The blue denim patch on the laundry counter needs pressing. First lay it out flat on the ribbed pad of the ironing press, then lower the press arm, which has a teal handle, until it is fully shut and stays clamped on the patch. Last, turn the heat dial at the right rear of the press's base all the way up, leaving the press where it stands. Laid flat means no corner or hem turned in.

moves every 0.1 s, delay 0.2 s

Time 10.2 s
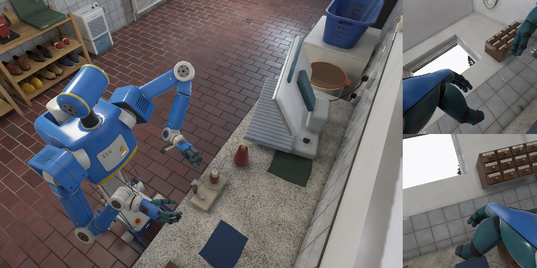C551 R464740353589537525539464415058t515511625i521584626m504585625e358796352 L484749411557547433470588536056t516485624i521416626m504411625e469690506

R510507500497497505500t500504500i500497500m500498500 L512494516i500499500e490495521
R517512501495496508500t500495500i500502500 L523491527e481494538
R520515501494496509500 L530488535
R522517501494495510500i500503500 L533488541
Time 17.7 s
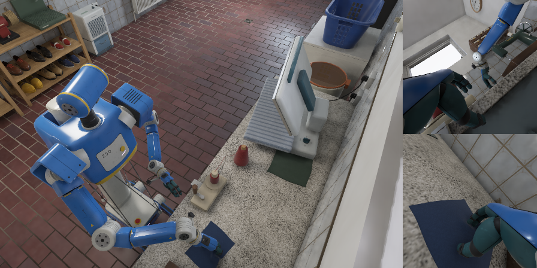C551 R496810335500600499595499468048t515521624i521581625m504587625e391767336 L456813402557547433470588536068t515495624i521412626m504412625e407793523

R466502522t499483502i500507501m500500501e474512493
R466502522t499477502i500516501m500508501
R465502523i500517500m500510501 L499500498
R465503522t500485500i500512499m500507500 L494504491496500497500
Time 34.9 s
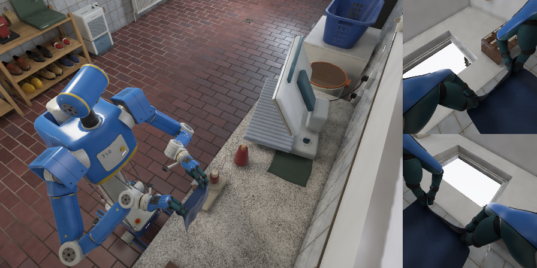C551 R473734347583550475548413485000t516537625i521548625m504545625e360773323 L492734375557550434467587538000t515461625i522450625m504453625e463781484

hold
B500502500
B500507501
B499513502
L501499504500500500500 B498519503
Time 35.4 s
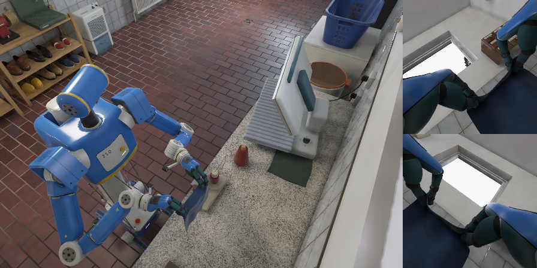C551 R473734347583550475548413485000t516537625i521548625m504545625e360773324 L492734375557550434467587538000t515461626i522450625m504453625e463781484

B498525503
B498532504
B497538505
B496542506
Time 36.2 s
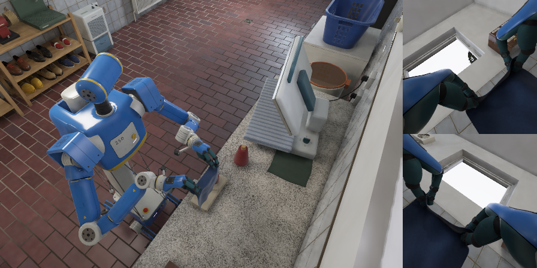C551 R488734371583550477548413486000t516537625i521548625m504545625e376773346 L505735400558550436466587537000t515461625i522450625m504453625e474781509

B494565509
B494568510
B494571510
B494573510
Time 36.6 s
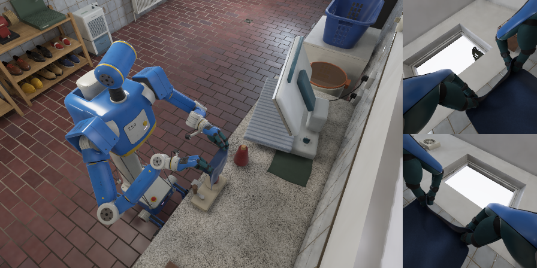C551 R501734396584550479548413487000t516537625i521548625m504545625e390773368 L518734425560550437466587536000t515461625i522450625m504453625e484781533

B493575510
B493575510
B494576511
B494576511
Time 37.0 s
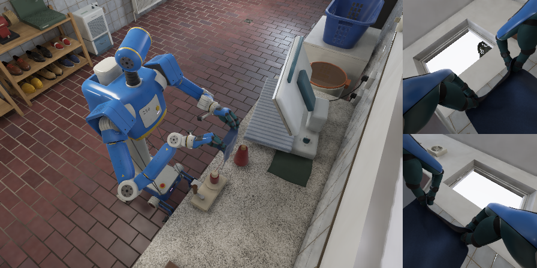C551 R517734428584550481549414489000t516537625i521548625m504545625e406773396 L533735457562550439464587535000t515461625i522450625m504453625e496781564

B494575510
B493575510
B493573510
B494571510
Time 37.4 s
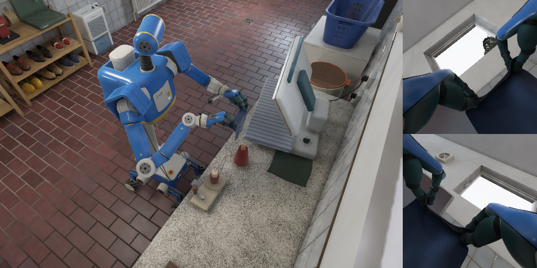C551 R533734461585550484549414490000t516537625i521548625m504545625e423773425 L548734491563550441463587534000t515461625i522450625m504453625e507781596

B494570510
B494567509
B495562509
B495559508
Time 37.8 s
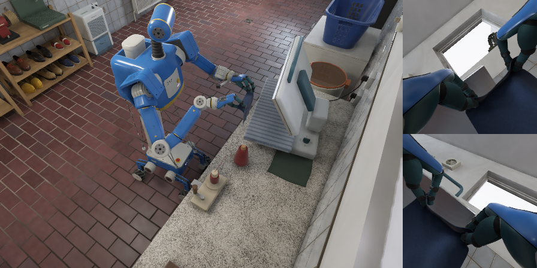C551 R547734493585550486549413492000t516537625i521548625m504545625e438773454 L561734523565550443462587533000t515461625i522450625m504453625e517781627

B495555508
B496550507
B497546506
B497540505
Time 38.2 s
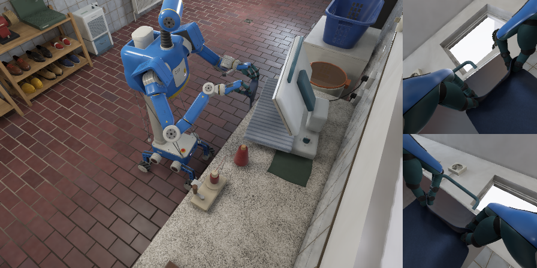C551 R558734520586550488550414493000t516537625i521548625m504545625e449773478 L571735551566550444462587532000t515461625i522450625m504453625e525781652

B497533505
B497528504
B498523503
B499516502
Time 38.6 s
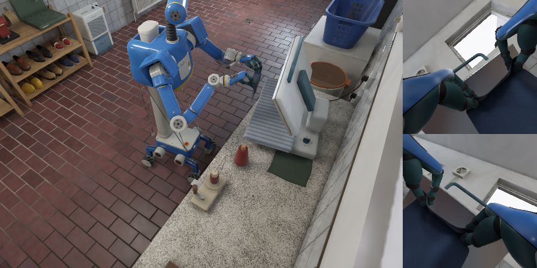C551 R565734538586550490550414494000t516537625i521548625m504545625e457773494 L578735569567550445461587531000t515461625i522450625m504453625e530781670

B500510502
hold
hold
hold
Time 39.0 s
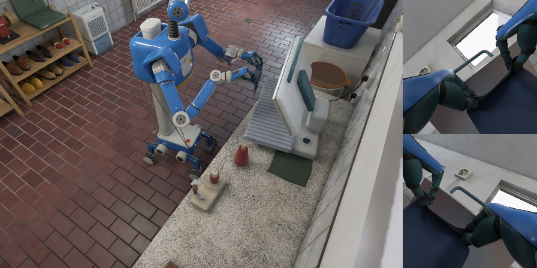C551 R568734546586550490550414494000t516537625i521548625m504545625e460773501 L581734577568550446461587531000t515461625i522450625m504453625e532781677

hold
hold
hold
hold
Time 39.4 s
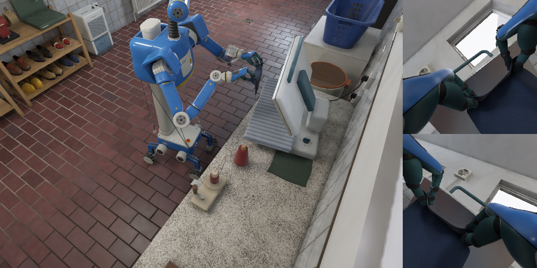C551 R567734545586550490550413494000t516537625i521548625m504545625e460773501 L580734577568550446461587531000t515461625i522450625m504453625e532781678

hold
hold
hold
hold
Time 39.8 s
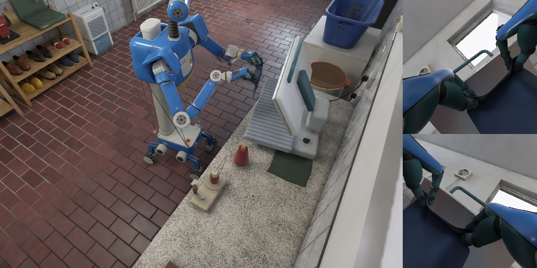C551 R568734546586550490550414494000t516537625i521548625m504545625e461773502 L581734577568550446461587531000t515461625i522450625m504453625e532781678

hold
hold
hold
R510503494 L510503494
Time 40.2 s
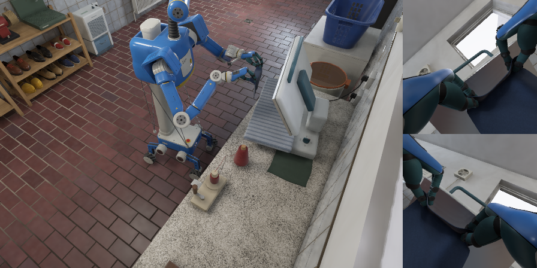C551 R568734546586550490550413494000t516537625i521548625m504545625e461773502 L581734577568550446461587531000t515461625i522450625m504453625e532781678

R523508487500500499500 L523508487499500499500
R535513481500500498500 L535514481
R541517477499501498500t500517494m501497498 L541516478499501499500t501482494
R543518476499501498500t501519493i498489495e514501508 L544517477499501499500t502479492i498513494m501505497
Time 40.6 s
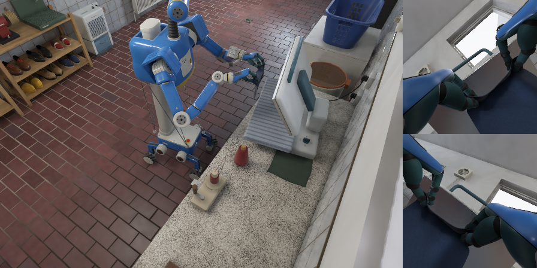C551 R572736543586550490549413494000t516537625i521548625m504545625e461773502 L585736575568549446461587531000t515461625i522450625m504453625e532781676

R541516477t501522492i498487494m501496497e516499509 L542516478499501498500t502477491i497515494m501506497
R537514481500500498500t502524491i499485493m500495497e517500510 L538514481499500498500t502474489i496516493m501507496
R533513483500500498500t502526489i499483492m500494496 L534513484t502472488i494515493m501508496
R531512485500500498500t502528488i497481491m500492496 L531512486499500499500t503470487i494517492m501508496
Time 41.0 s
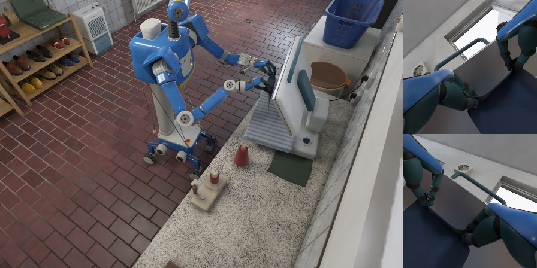C551 R590743534587548489548412494000t516538625i519549625m505546625e467774506 L602743565568548445463588530000t516461625i525452625m504454625e534780669

R530511486500500498500 L530511487498500498500t504470487i496519491
R530511487499500498500t502528487 L530512488
R528512487499500498500 L529512488499500499500
R523515490 L524515491
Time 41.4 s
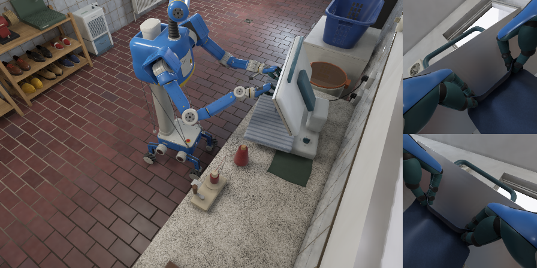C551 R603749528588546490545411494000t517538625i522548625m503544624e474774511 L616749559569546444465589529000t514460625i521450625m503455625e536779660

R515519493500500501500 L516519494500500500500
R504522498500501502500 L505522499501500501500
R494522502501501503500t501526489i497484492m502496497 L494522502502500502500t503477491i497515493m502505497
R486523506501500504500t500519493i498488495m501498499 L486523506503499504500t503480493i497513495m502504498e494507511
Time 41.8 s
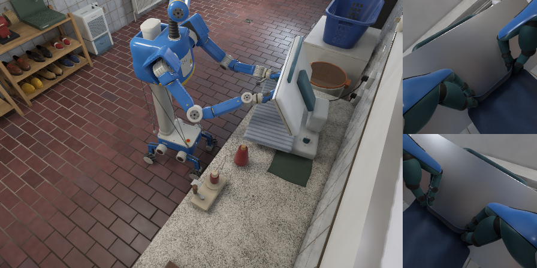C551 R614756523589545490545411495000t517538625i522548625m503544624e480775518 L627756554569545443465589528000t514460625i522451625m503455625e535779652

R481522508501500505500t500514495i498491496m501499499e484505491 L481522508504500505500t502484495i498511496m502503499e495507517
R479522509501500506500e482504489 L479522510504500505500t503483494i499512495m501504498e494508519
R478522510500500506500m500498499 L478522510504500504500t502484494
R479520509500500506500 L479520509504500504500
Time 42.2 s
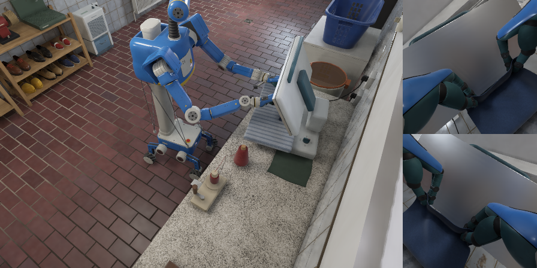C551 R610766525586550489550413494000t517538625i525548625m504545624e475779518 L623766556567550446461586532000t514460625i521449626m504453625e533782655

R480518509501500506500 L480517509504500505500t501483494
R481514508501500506500t501516494i499487495m500497499 L482514508504500505500i497510496
R483512507501500506500t501515495i499488495m500498499 L483513507504500505500t501482494i497511496
R483511507501500506500t501518493i497487494m501497498 L483512507504500504500t501483494i497510496
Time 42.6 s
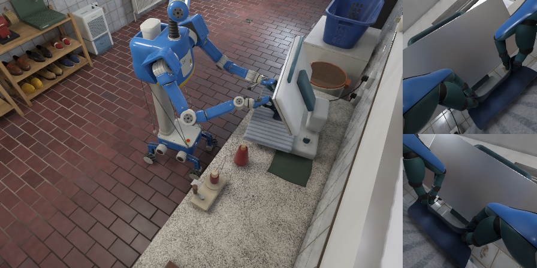C551 R601775529581557490557418493000t516539625i521550625m504545624e468782515 L614775560564558449455582536000t515461626i523451625m504454625e529785662

R483511508501500507500t499514495i496490496m501498499 L483510507504500504500
R483510508500499506500 L483510507504500505500
R485509507500499506500t501516494i499487494m500497498 L485509507503500505500
R490505504t500514495i498490496m500498499 L490505505i499512495
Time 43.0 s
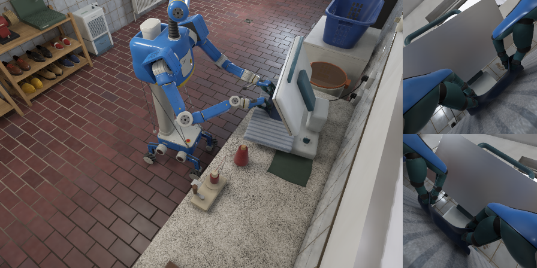C551 R594781531576564490564423492000t516539625i521550625m505545624e463782512 L607781562560564452450577540000t515460625i522449626m504454625e527787667

hold
L499499501501500500500
hold
hold
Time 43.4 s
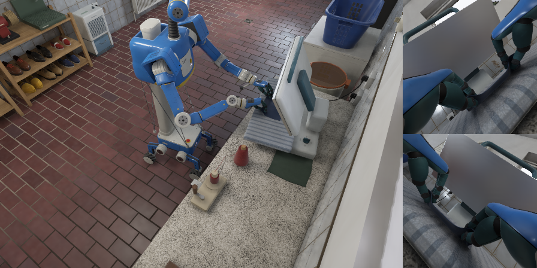C551 R590784533573568491568427492000t517539625i522549625m504545624e461781510 L603784564557568454447573542000t515460625i523449626m504453625e526787670

hold
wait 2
L500497500
hold
R499497500 L499498501
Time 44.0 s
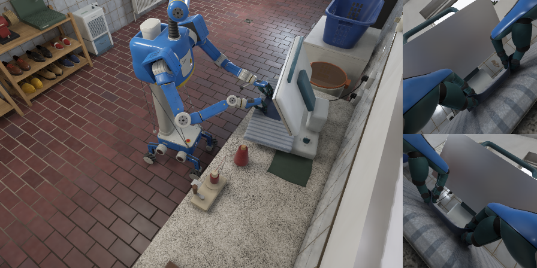C551 R590784533573568491568427492000t517539625i522549625m504545624e461781510 L603784564557568454447573543000t515460625i523449626m504453625e526787670

hold
R499498501
hold
Rt500510497i498494498m500502500 Lt501488496i497508497m500501499
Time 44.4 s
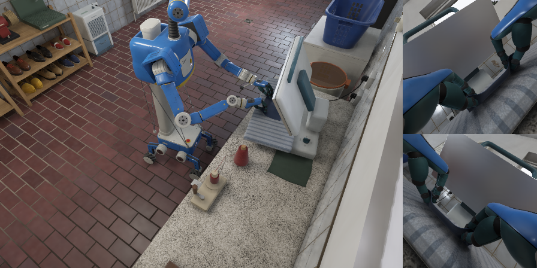C551 R590784533573568491568427492000t517539625i522549625m504545624e461781510 L603784564557568454447573543000t515460625i523449626m504453625e527787670

R498498501t499495500i499510502m499515502 L498498501t500504500i499493501m500486502
R497497501t499478500i500527501m500532502 L498497501t500523500i499475501m500472502
R497496501t499473500i500531500m500533501 L497496501t500528499i499472499m500469501
Rt500478499i499524498 L497496501t500524499m500481499
R497498501t500486499i499513498m500510499 L497497501t500514499i500489498m500488498
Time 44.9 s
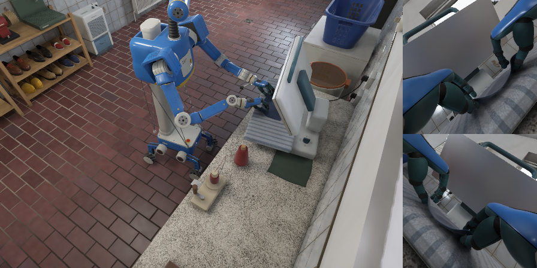C551 R589784533573568491568427492024t515527625i522565628m504567627e461781510 L603784564557568454447573543022t515471626i522434627m504434627e526787670

R494499502t500487499 L495499502t500511500
R490499504t500487500 L491499504t500511499i500498500e498501507
R487499506t500488500 L487499506t500511499
R485499507t500488500e491502497 L485498507
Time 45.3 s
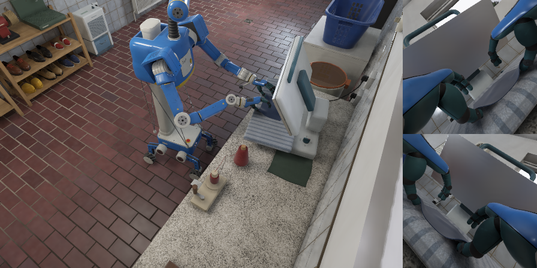C551 R588782534573568491567427492052t515515624i521583625m504583626e460781509 L601782565557568454447573543052t515484624i521418625m504417625e526787671

R484498507e491501497 L485497507t500509500
R485497506t500490500e491501497 L485496506t500508501
R484492506e492500497 L484491506
R482484507e493497494 L483484507
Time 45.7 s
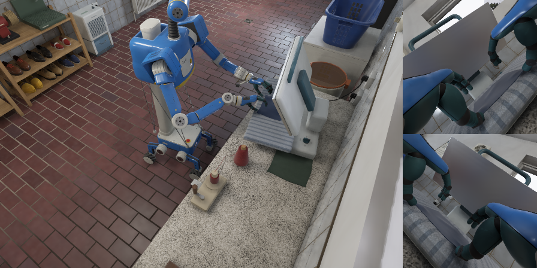C551 R582781537573568491567427492059t515509624i521583625m504583626e456782508 L596781568557568454447573543059t515491624i521417625m504417625e524788674

R482474508t500498500e496493491 L482475510t500499500
R482466508t500505500e500489489 L482468513t500494500
R484459506500501500500t500507501e505485488 L486465520500503500500t500494500
R487453503500502500500e511483488 L491463529500506500500
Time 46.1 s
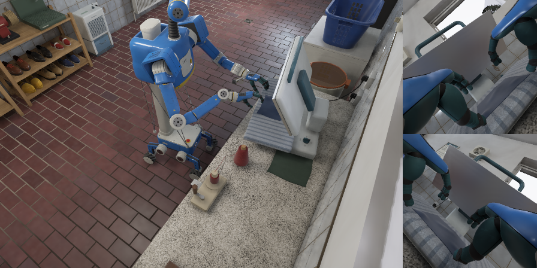C551 R576774539573568491568427492065t515503624i521583625m504583626e453781506 L589774571557568454447573543063t515495624i521417625m504417625e524788678

R490447501500503500500e517480488 L495463538500509501500t500498500
R492444501500504499500t500502500e521477489 L497462543500510501500
R492442500500504499500 L498462546501511501500
R493442499500504499500 L497463546501510500500
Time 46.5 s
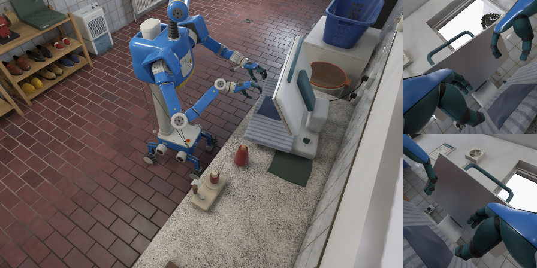C551 R571755540573568489567427490058t515510625i521583625m504583626e457774501 L585760583552569449450573548058t515490624i521417625m504417625e528779691

R495442498500503500500 L497463544500510500500
R499442497500503500500 L497463544500510501500
R503445497500503499500e530466497 L498464542501510501500
R507449497499504498500 L498467539501509501500
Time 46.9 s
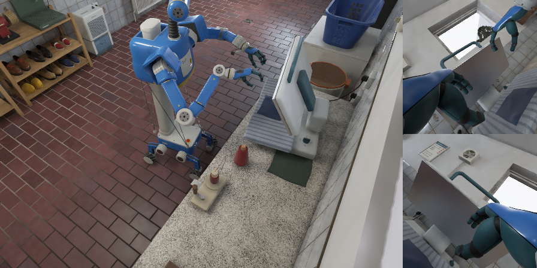C551 R569731539572567486566426486057t515511625i521583625m504583626e467763498 L584745601544569443458572555058t515490624i521417625m504417625e529756715

R510449495499504497500 L498470534500508501500
R514449494499503497500 L498475527500506501500
R518448493499503496500 L499481519500504500500
R523449493499503496500 L498489510
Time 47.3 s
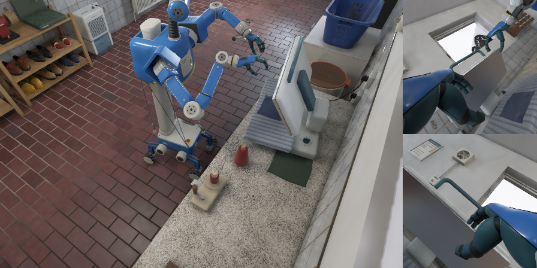C551 R573710538573565481563424484057t515511625i521583625m504583626e479750498 L583733616536570439464571560058t515490624i521417625m504417625e518719731

R526451493499503496500e524465510 L498496503500501500500
R528451494499503496500 L498499501
R528452494499503496500
R528455493499503496500
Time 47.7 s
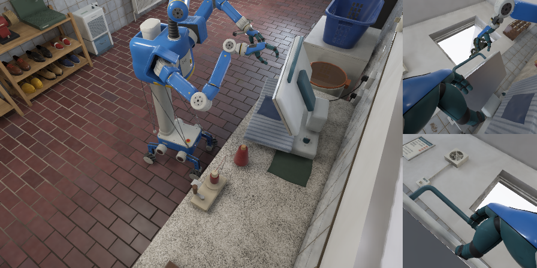C551 R583690535575562477559421482057t515511625i521583625m504583626e490737502 L583729620534570438466571561058t515490624i521417625m504417625e511698730

R528464492499503496500
R524486491499502497500
R518504492
R509508494
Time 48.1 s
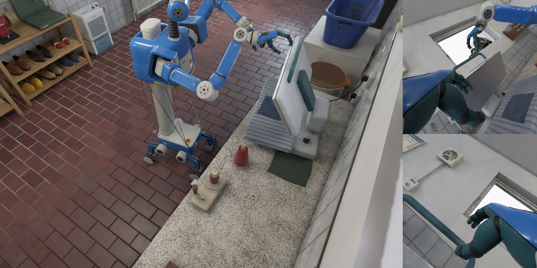C551 R595674532577558473555419481057t515511625i521583625m504583626e498724508 L584729620534570438466571561058t515490624i521417625m504417625e511698730

hold
hold
hold
hold
